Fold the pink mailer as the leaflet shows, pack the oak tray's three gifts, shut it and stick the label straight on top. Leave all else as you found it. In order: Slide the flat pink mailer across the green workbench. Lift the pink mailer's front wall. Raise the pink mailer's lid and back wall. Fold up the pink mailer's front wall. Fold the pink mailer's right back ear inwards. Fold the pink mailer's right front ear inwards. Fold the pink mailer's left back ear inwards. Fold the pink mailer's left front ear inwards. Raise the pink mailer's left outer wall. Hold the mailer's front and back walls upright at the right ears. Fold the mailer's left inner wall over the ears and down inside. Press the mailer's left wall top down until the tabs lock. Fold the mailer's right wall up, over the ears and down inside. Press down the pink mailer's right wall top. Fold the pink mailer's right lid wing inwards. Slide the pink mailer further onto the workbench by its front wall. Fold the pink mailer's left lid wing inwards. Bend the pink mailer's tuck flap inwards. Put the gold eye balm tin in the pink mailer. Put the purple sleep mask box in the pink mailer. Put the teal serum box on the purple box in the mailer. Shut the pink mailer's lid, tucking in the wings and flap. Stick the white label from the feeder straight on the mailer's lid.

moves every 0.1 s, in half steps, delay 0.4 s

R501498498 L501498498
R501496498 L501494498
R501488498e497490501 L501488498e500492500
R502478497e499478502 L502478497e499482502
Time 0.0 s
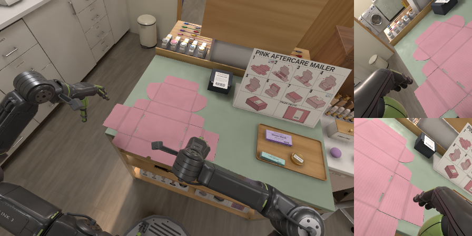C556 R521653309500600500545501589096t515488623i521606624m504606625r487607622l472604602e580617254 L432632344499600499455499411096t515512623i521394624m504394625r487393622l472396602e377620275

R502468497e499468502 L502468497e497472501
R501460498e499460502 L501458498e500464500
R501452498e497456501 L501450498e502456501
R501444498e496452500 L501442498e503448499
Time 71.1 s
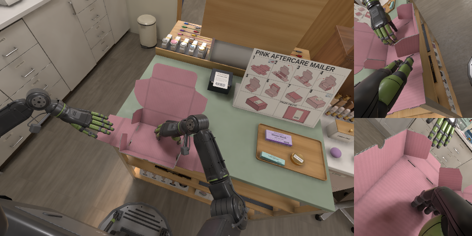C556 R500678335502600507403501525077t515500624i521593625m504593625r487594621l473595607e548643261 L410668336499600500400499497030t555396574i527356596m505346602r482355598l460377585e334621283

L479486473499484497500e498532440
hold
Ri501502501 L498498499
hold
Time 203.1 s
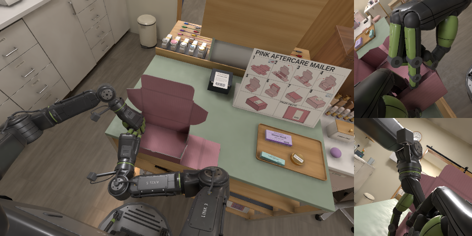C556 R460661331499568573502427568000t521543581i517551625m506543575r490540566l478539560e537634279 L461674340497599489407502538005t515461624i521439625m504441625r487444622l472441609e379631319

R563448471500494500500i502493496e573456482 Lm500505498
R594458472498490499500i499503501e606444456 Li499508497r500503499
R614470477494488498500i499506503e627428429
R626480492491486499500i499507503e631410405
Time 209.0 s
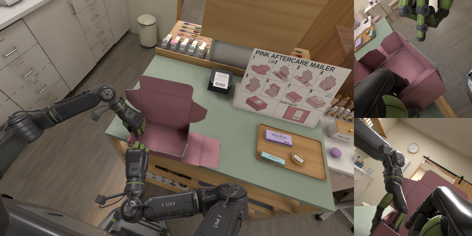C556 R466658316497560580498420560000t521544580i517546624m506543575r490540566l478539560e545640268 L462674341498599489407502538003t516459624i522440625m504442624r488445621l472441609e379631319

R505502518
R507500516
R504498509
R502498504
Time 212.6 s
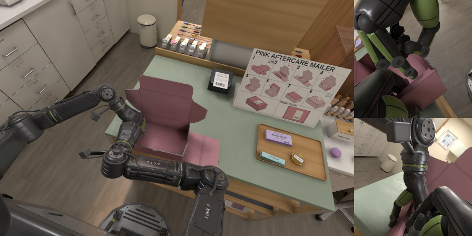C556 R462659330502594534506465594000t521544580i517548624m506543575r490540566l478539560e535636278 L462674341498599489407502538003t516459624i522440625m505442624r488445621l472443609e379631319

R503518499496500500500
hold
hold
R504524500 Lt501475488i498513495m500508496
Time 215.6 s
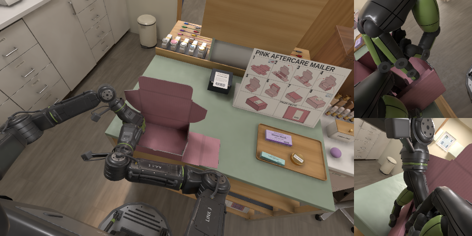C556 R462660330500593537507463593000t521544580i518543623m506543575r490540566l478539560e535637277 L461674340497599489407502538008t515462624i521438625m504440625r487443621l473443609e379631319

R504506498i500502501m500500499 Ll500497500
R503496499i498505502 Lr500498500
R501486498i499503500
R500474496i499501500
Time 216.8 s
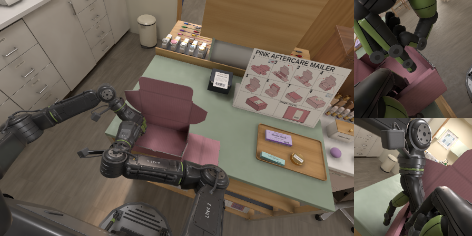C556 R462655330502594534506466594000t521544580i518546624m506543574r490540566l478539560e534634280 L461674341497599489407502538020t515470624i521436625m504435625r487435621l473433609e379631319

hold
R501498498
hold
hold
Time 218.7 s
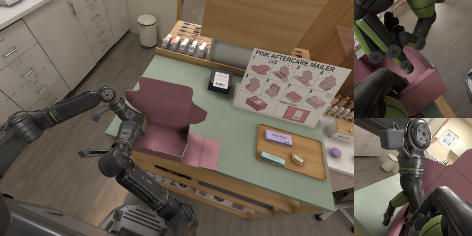C556 R462655330501594534506466594000t521544580i518548625m506543574r490540566l478539560e510663253 L461675341497599489407502538020t515470624i521436625m504435625r487435621l473433609e379631319

R537480490493492500500e548488525 Lt500504500i500496500m500497500r500497500l500497500
R576460481484482499500e583478541 Lt500516500i500485500m500485500r500485500l500486500
R603462480478476501500e623462542 Lt500526500i500475500m500477500r500477501l498476499
R613476479475474498500e639454526 L502494497m500480500l500480499
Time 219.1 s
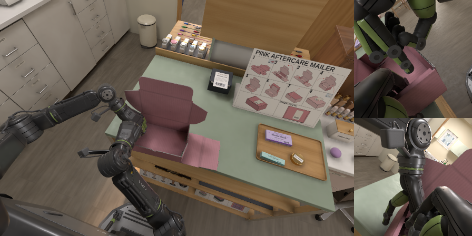C556 R462655330502594534506466594000t521544580i518548625m506543574r490540566l478539560e505664249 L461675341497599489407502538020t515470624i521436625m504435625r487435621l473433609e379631319

R621490477475476498500e624458498 L501484498r500488500
R618500475476478497500 L499474497m500496500
R610510472479480496500 L499456497i500499500
R599518475483482497500 L499442497m500499500
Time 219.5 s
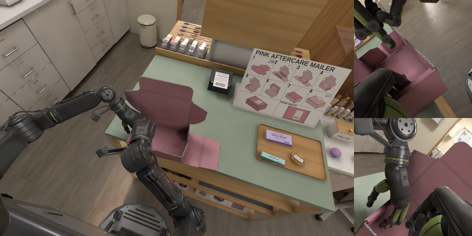C556 R481650326499598520491480598000t521544580i518548625m506543574r490540566l478539560e528657256 L462674340497599489407502538065t515493625i521413626m504414625r487413622l471409608e379631319

R574534480488486497500 L501434498502498501500
R547546485489490498500 L506434499504498500500
R522558488 L519438500507494500500
R506560490 L533446500514490500500
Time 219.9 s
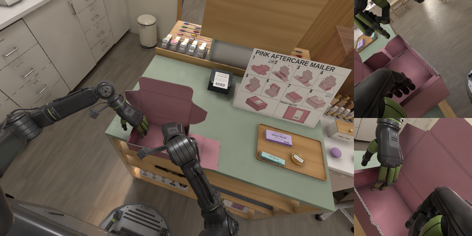C556 R504652320499600505476495597000t521544580i518548625m506543574r490540566l478539560e547652248 L462666340497599489407502538073t515497624i521410626m504410625r487408622l473407608e378628320

R498540485 L550458499522488499500
R493514477 L560468498526486500500
R491500473 L542480498517490499500
R492496471
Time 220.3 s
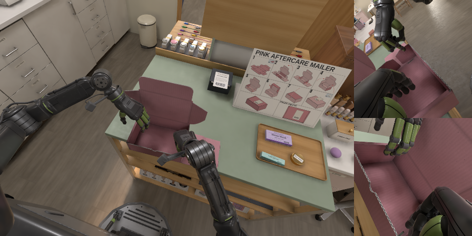C556 R511664317499600500472500596000t521544580i518548625m506543574r490540566l478539560e551653238 L466653341497600496406499533073t515497624i521410626m504409625r487408622l473407608e380623323

R494498472 L498498499
R493494477 L498498499500500500500
R497474489
R506450506502498501500
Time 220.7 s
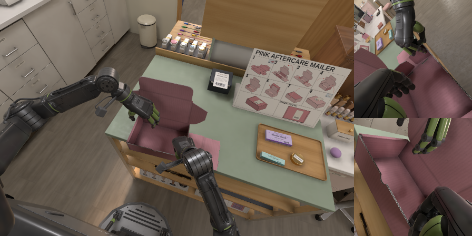C556 R510666312499600500472500596000t521544580i517548625m506543574r490540566l478539560e551654233 L474649341497600508404495527073t515497624i521410626m504409625r487408622l473407608e385621325

R518442513505490503500
R535446512507482504500
R555458511511470505500
R571468512516460508500e540470466
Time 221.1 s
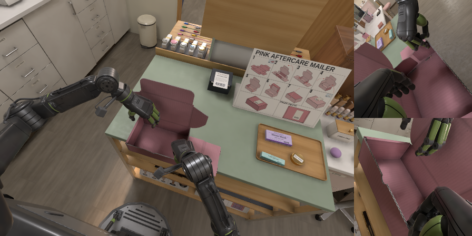C556 R510661310499600500472499596000t521544580i517548625m506543574r490540566l478539560e552653234 L474649342497600508404495527073t515497624i521410626m504409625r487408622l473407608e385621325

R584478513520454510500e535474463
R585482516521454511500e528476475
R553488510514470509500
R518494502
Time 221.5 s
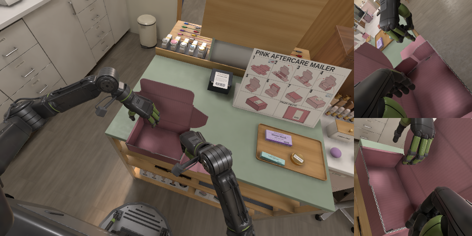C556 R520652314494600508452491587000t521544580i518548625m506543574r490540566l478539560e560647232 L474649342497600507404495527073t515497624i521410626m504409625r487408622l473407608e385621325

L497500498
hold
hold
hold
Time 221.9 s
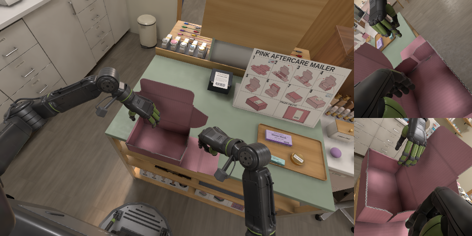C556 R532649316485598515436479573000t521544580i518548625m506543574r490540566l478539560e564643228 L474649342497600508404495527073t515497624i521410626m504409625r487408622l473407608e385621325

R496498500 L497498501
L496498500
R496496500
hold
hold
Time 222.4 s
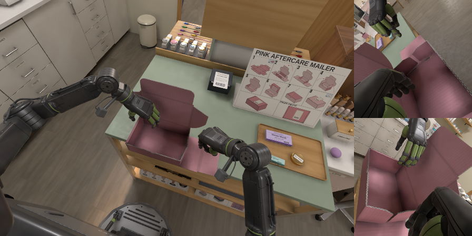C556 R532649316486598515436479574000t521544580i518548625m506543574r490540566l478539560e564643228 L474649341497600508404495527073t515497624i521410626m504409625r487408622l473407608e385621325

L498498499
Rt500500502i499503501m500500501
Rt499498518i499517504m499501512r500499505l500499501
Rt497481538i500536504m498511533r499502526l501497514
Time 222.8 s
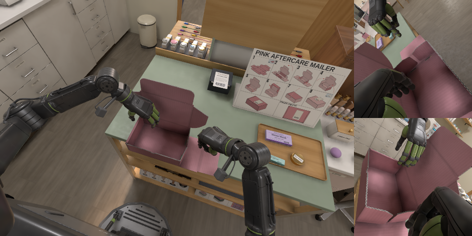C556 R532649316486598515436479574000t521544580i518548625m506543574r490540566l478539560e564643229 L474649342497600508404495527073t515497624i521410626m504409625r487408622l473407608e385621325

Rt495458540i502545500m498539546r498529550l499510539
Rt496449523i505539496m499559536r498557547l495544546
Rm500549515r499557526l494565525
Rt499482497m500523501r500533506l496548503
Rm500508499r500515498l499524493
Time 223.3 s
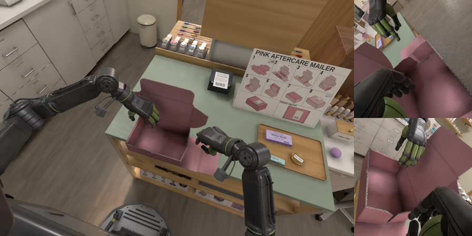C556 R532649316486598515436479574029t518526619i517583629m504556610r489544597l478536579e564643229 L474649342497600508404495527073t515497624i521410626m504409625r487408622l473407608e385621325

Rr500509498l500509496
hold
Rm500501500l500502499
hold
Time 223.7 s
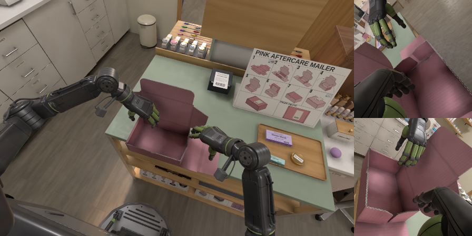C556 R532649316486598515436479574096t515489623i521604625m504604625r488601623l472599605e564643229 L474649342497600508404495527073t515497624i521410626m504409625r487408622l473407608e385621325

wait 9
R503502499503488502500t500510501i500489500m500488500r500488500l500491505 L516540493500504500500
R506504502505474503500 L532582490500508500500
R510506504506468506500t500509501i500490500m500488500r500489500l500491504 L534598488500508500500
R508506505505468508500t500507500m500495500l500497501 L521590492
R507506504504470505500t500506501i500498500m500499500r500496500l500498501 L508578495502502501500
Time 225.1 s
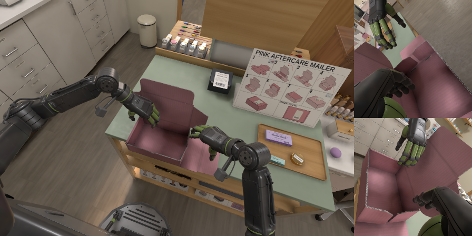C556 R532649316485598515435479573096t515488623i521603625m504606625r488606622l472604602e564643229 L474650342497600508404495527073t515497624i521410626m504409625r487408622l473407608e386623325

R506506502504470505500t500513501i500493500m500498500 L499562497
R506506502504468505500t500501500i500500499m500499500 L497546498
R505506503506470506500i500502500 L498536499501500498500e499510494
R507506504504474505500 L496526500
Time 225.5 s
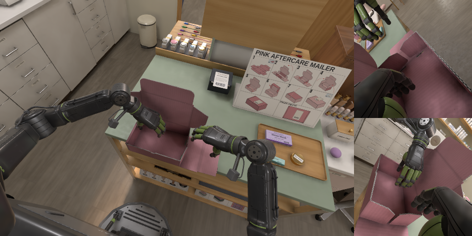C556 R534651317477596515421473555075t515501624i521591626m504592625r488593622l472594607e564643233 L480670340497600507405495531073t515497624i521410626m504409625r487408622l473407608e390631321

R506506506502480504500 L493526500i499497500
R507502511501486503500 Li500496500
R507502516
R509500527500498500500 Li500495500
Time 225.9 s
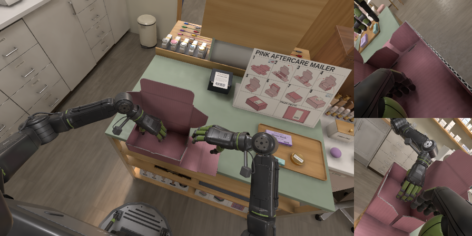C556 R535653318470595513412467535071t515504624i521590625m504591625r488591622l472593608e563642239 L481677339500600508405498532072t515497624i521412625m504409625r487408622l473407608e390633320

R511500535
R512498538 Li499494501
R510498537
R511498535 Li499493500
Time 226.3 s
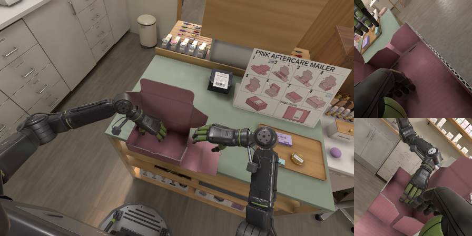C556 R536653320467594510410466527073t515503624i521591625m504591625r488591622l472593608e562640245 L481677340501600507405499532072t515497624i522412625m504409625r487408622l473407608e390633320

R510500532
R507500519
R502498504 Li499493500
R497498486l499500500 Li499492500
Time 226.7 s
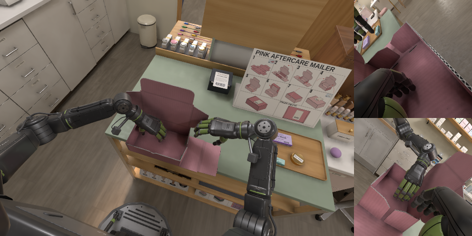C556 R538653328467594510410466527073t515503624i521591625m504591625r488591622l472593608e561637253 L481677340502600507405499532072t515497624i521412626m504409625r487408622l473407608e390633320

R492500471
R490506456499500497500
R488514448497500493500
R490530449496500488500 Li498492499
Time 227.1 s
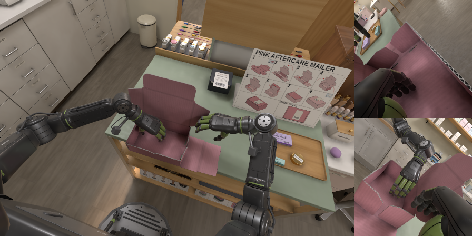C556 R539653331467594510410466527073t515503624i521591625m504591625r488591622l473593608e561636254 L481677340502600507405499532072t515497624i521411626m504409625r487408622l473407608e389633320

R493544458495500485500 Li498491499
R494552472494500487500 L498524499
R493554489496500491500
R488548500499498494500 Li499491498
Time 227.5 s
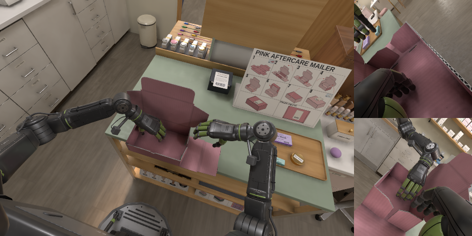C556 R537655322471595510409469528073t515503624i521591625m504591625r488591622l472593608e562640244 L481677340502600507405499532073t515497624i521411626m504409625r487408622l473407608e389633320

R482538505 Li499490498
R476522508
R473510509
R469504509
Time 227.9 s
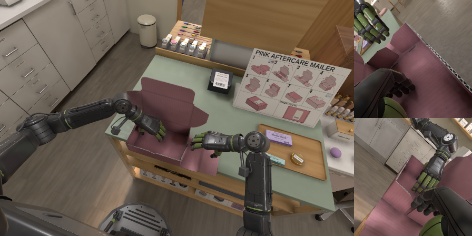C556 R535667316480598507407479528073t515503624i521591625m504591625r488591622l472593608e561644239 L481677340501600507405499532073t515497624i521410626m504409625r487408622l473407608e389633320

R469502509m500499500
R469500509 Li499490499
R470500510
R481500507
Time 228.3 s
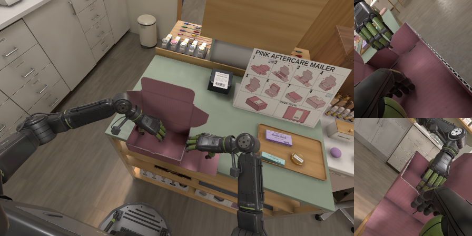C556 R530671318480598507406479528073t515503624i521591625m504591625r488591622l472593608e559646240 L480677340501600507405499532073t515497624i521410625m504409625r487408622l473407608e389633320

hold
R507498500 Li500490500
R515496495500502500500
R531496489
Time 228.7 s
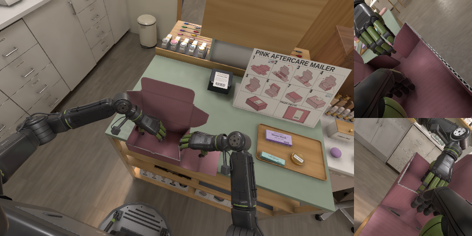C556 R523671320480598507406479528072t515503624i521591625m504590625r488591622l472593608e557647242 L480677340501600507405499532073t515497624i521410625m504409625r487408622l473407608e389633320

R545494481501504506500
R554490470506512513500
R553486460511522521500 Li499490498
R545482448514530530500 Lt500498500i500495499
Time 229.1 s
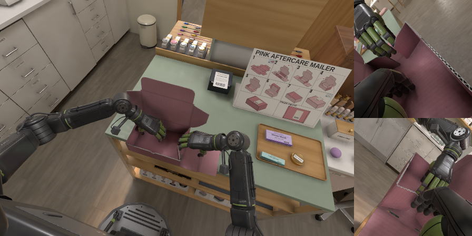C556 R525671319480598507406479529072t515503624i521591625m504590625r488591622l472593608e558646241 L480677340501600507405499532073t515497624i521410626m504409625r487408622l473407608e389633320

R535480444515534536500 Lt500493500i500502500m500501500
R522486462509524523500 Lt500501500i500505500m500499500
R509494486 Lt500502500i500506500
R501498503499500502500 Li501506501m500498501
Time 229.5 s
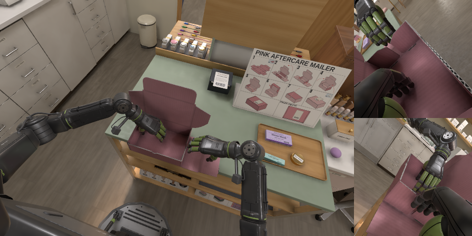C556 R535668313470594515414467538072t515503624i521591625m504590625r488591622l472593608e561648226 L481678340502600507405499532075t515497624i521404625m504410625r487408622l473407608e389633320

R498500503 Lt500502500i501506501
Li501507501m499498501
R497502493503502502500 Li501507501m499497501
R497516467515514514500 L491526499i501508501
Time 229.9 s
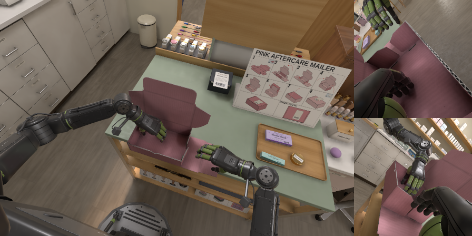C556 R539665307461588526425453547072t515503624i521591625m504590625r488591622l472593608e559649217 L481678340501600507405499532073t515496624i520406624m504411625r487408622l473407608e390634320

R497532437528528527500 L491532499
R497540418536538532500 Li501508501m499496501
R497542418538540533500 Lt500499500i501508501
R496546424535540534500 Li501509502m499495501
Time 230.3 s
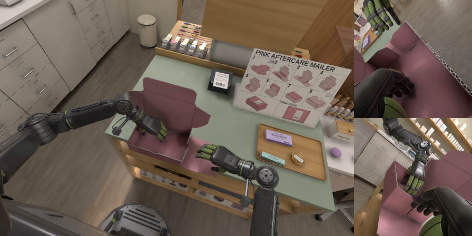C556 R538666306459587528427451547072t515503624i521591625m504590625r488591622l472593608e556651212 L482678340502600507405499532073t515497624i521407625m505411625r487408622l473407608e390634320

R493550432534538533500 L490532501t501499500
R491558447530530528500 Lm499494501
R489570465522522521500e432512502 Li502510501
R488582490513512513500e477508514 Lm500496500
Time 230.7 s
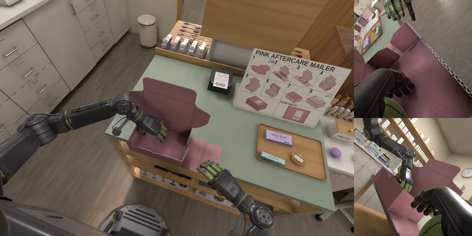C556 R538673290453564560455424546072t515503624i521591625m504590625r488591622l472593608e530660190 L482678339502600508405500531074t514498624i520407625m504411625r487408622l473407608e390634320

R486586510e500512531 Li502511501
R483568534e504516543 Lt501499500
R478542554500500500500e501514543
R473518568e508510536 Li502511501m500501500
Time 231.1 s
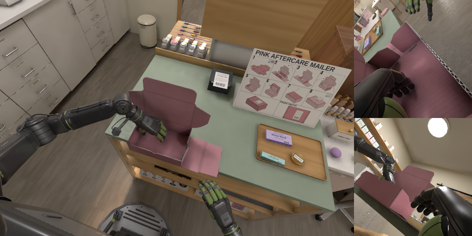C556 R536686280458542580480409537072t515503624i521591625m504590625r488591622l472593608e514663189 L482677340503600507405500531074t515497624i521407625m503409626r487408622l473407608e390634320

R474504571e510508530 Lm501503500
R485498547e505504518
R494498517
Lt500498501m500502500
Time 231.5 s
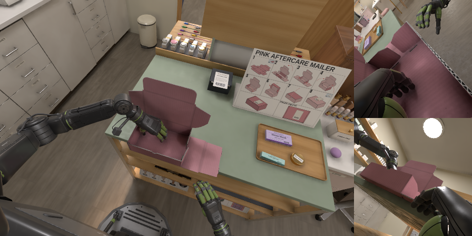C556 R532698288458540582481408535072t515503624i521591625m504590625r488591622l472593608e515666198 L482677340503600507405501531076t515498624i521408625m503406626r487408622l473407608e390634320

Li501512501
R501500503 Li501512500
hold
R501490503498498499500 Lt500497500
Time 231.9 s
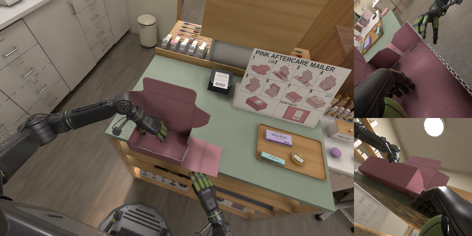C556 R529698296458540581481408535072t515503624i521591625m504590625r488591622l472593608e516667200 L482677340503600507405501531075t515498624i522408625m504408626r487408622l473407608e390634320

R502468504498494499500
R503452507500488500500 Li500512501m500499500
R504448512499484502500m500501500
R507448519500480500500 Lt500496500
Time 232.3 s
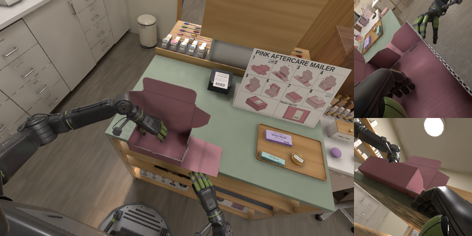C556 R529698296458540581481408535072t515503624i521591625m504590625r488591622l472593608e516667200 L482677340502600507405500531074t515498625i521409625m504410625r487408622l473407608e390634320

R510446525498474499500m499504500
R515440528493468496500m499505500
R528432527490462489500
R538426526488460485500e607462548 Li501513501
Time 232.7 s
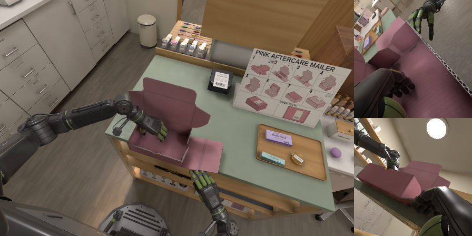C556 R529689297450541577478409534071t515503624i521591625m505588625r488591622l472593608e522665200 L482678339502600507405500531074t515498625i521409625m504409625r487408622l473407608e390634320

R545422526486460484500 Lt501496500i501513502
R539434520487468487500i500502500m500502500
R521466511493484493500
Lt501499500
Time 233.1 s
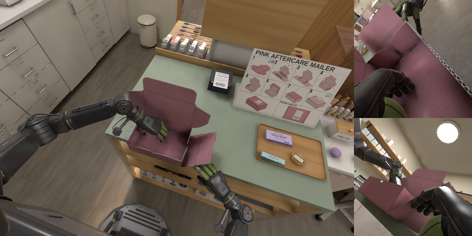C556 R534676302436547560464412531072t515503624i521589626m504591625r488591622l472593608e541660208 L482678339502600507405500531073t515497624i521409625m504409625r487408622l473407608e390634320

Rm501501500 Lt501500500
R499500502500500500500i500499500m501500500 Lt500501500i501512500
Lt500502500
Rm500499500
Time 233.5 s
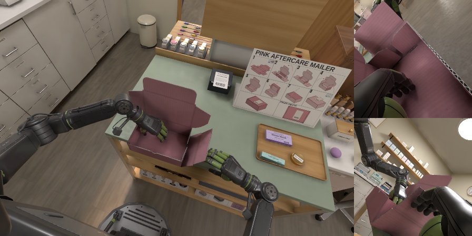C556 R540666304430556544452417529074t515503624i521591626m503592625r488591622l472593608e552655216 L482677340503600507405501532070t515494624i521410626m504409625r487408622l473407608e390634320

R496498502 Lt500502500
R494496506501498498500 Lt500502500
R486478529498480492500 Lt500503500i501511500
R475456555492462486500 Li501510501
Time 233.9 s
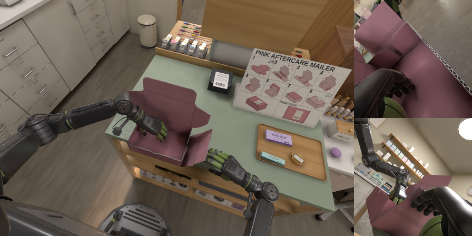C556 R540666304430556544453417529073t515503624i521590626m504592625r488591622l472593608e552655216 L482677339503600507405500531070t515495624i521410626m504409625r487408622l473407608e390634320

R464446560492464483500i500501500 Li501510501
R460452548494478487500
R470470526497490493500 Lt500502500
R487486509
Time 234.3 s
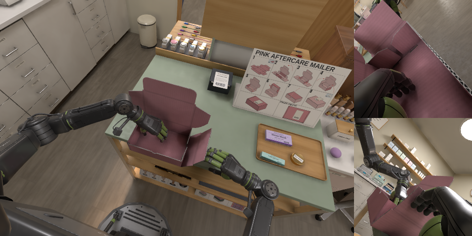C556 R538663308428559536447419525072t515503624i521590626m504591625r488591622l472593608e555652226 L482677339503600507405500531071t515496624i521410625m504409625r487408622l473407608e390634320

Ri500502499
hold
R497500501i500503500
hold
